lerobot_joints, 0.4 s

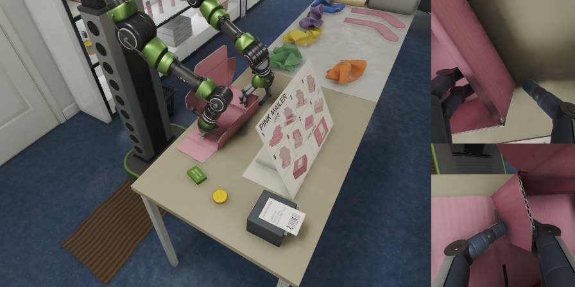R joints -8 17 46 -9 -87 -86, 411 -121 778, -39 46 -80, 14 88 45, 0, tips 0 -3 142, 12 10 148, -12 13 147. L joints -17 16 55 -24 -63 -105, 513 94 794, -18 -21 -96, 64 72 -28, 66, tips 0 35 145, 12 -55 147, -12 -42 147. Torso joints 783. Base. Camera 935 -807 1597, -40 56 -73, 84 54 -5
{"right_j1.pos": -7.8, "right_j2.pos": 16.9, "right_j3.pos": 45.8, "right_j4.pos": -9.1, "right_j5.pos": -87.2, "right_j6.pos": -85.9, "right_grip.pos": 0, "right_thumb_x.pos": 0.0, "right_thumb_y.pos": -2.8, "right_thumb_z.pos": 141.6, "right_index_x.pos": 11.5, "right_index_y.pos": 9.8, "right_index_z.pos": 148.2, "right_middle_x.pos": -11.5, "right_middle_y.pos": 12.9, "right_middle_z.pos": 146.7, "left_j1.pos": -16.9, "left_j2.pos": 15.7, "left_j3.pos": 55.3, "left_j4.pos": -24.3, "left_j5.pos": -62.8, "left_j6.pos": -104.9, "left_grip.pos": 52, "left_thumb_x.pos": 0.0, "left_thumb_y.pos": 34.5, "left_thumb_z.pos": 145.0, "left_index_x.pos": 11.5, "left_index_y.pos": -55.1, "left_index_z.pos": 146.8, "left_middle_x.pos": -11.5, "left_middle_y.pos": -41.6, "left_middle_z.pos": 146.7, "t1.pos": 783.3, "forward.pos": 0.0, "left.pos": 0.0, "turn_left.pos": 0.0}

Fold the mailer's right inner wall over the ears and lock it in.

{"right_j1.pos": -8.3, "right_j2.pos": 18.2, "right_j3.pos": 42.0, "right_j4.pos": -9.3, "right_j5.pos": -85.2, "right_j6.pos": -84.5, "right_grip.pos": 0, "right_thumb_x.pos": 0.0, "right_thumb_y.pos": -2.3, "right_thumb_z.pos": 142.3, "right_index_x.pos": 11.5, "right_index_y.pos": -1.9, "right_index_z.pos": 143.6, "right_middle_x.pos": -11.5, "right_middle_y.pos": 2.1, "right_middle_z.pos": 144.0, "left_j1.pos": -17.8, "left_j2.pos": 18.9, "left_j3.pos": 50.3, "left_j4.pos": -25.9, "left_j5.pos": -77.9, "left_j6.pos": -86.0, "left_grip.pos": 44, "left_thumb_x.pos": 0.0, "left_thumb_y.pos": 39.8, "left_thumb_z.pos": 145.5, "left_index_x.pos": 11.5, "left_index_y.pos": -36.2, "left_index_z.pos": 146.3, "left_middle_x.pos": -11.5, "left_middle_y.pos": -38.8, "left_middle_z.pos": 146.4, "t1.pos": 782.1, "forward.pos": -0.1, "left.pos": -0.1, "turn_left.pos": 0.0}
